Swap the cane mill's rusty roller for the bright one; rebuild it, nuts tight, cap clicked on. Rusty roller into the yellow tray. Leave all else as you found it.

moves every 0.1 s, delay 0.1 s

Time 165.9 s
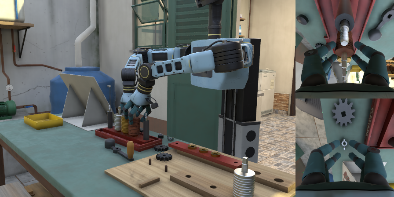C509 R480576587500600500427500431019t519482631i519518631m481518631r481482631e494498659 L489563530471590531427500431036t519527630i519475630m481474630r481525630e567499469

Li500489501m500491501r500510501
Li500495500m500495500r500505500
Lt500501500i500498500m500498500r500502500
hold
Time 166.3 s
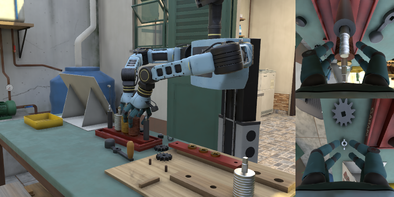C509 R480576587500600500427500431019t519482631i519518631m481518631r481482631e494498659 L489565530470590531428500431052t519534631i519466631m481466631r481534631e567500469

hold
hold
L500499501
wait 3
R501491501 L501500501t500495500i500505500m500505500r500495500
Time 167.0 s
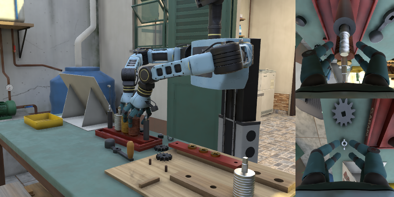C509 R480576587500600500427500431019t519482631i519518631m481518631r481482631e494498659 L489565530470590531428500431053t519534631i519466631m481466631r481534631e566500469

R501482501
R501474500 Lt500495500i500505500m500505500r500495500
R501472500 Lt500495500i500505500m500505500r500495500
R501475500 Lt500494500i500505500m500505500r500495500
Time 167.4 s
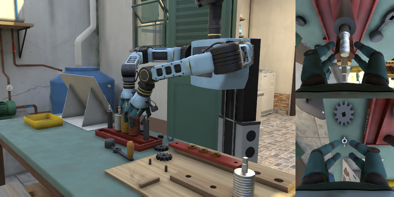C509 R480570587500600500427500431019t519482631i519518631m481518631r481482631e495496660 L489565530470590531428500431043t519529631i519470631m481470631r481530631e566500469

R501481500 Lt500494500i500505500m500505500r500495500
R501489501 Lt500499500i500505500m500505500r500495500
Li500499500m500501500r500495500
R501498501 Lt500491497i500510497m500511497r500490497
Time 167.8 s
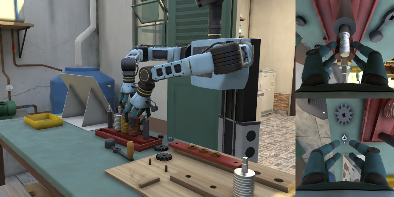C509 R480563587500600500427500431019t519482631i519518631m481518631r481482631e495494661 L489565530470590531428500431036t519526632i519474631m481474632r481525631e566500469

Lt500476491i500532487m500532486r500469486
Lt500471487i500541479m500541478r500461478
L501497501r500462479
L501484500t499475489r500463480
